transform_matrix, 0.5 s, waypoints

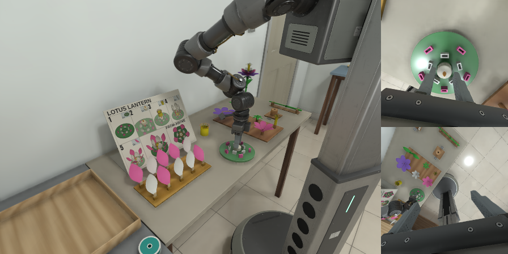R 341 -157 613, 0 0 -100, -20 -98 0, 110. L 231 229 52, -1 0 -100, 74 -67 0, 37. Base. Camera -531 703 623, 83 -26 -49, -30 -95 0
right matrix: 0.980 -0.199 0.002 0.341 -0.199 -0.980 -0.003 -0.157 0.003 0.003 -1.000 0.613; gripper: 0.110
left matrix: 0.675 0.738 -0.005 0.231 0.738 -0.675 -0.003 0.229 -0.006 -0.002 -1.000 0.052; gripper: 0.037
base: 0.000 0.000 0.000

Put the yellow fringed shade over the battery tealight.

left matrix: 0.490 0.872 0.000 0.269 0.871 -0.490 -0.007 0.245 -0.006 0.003 -1.000 0.114
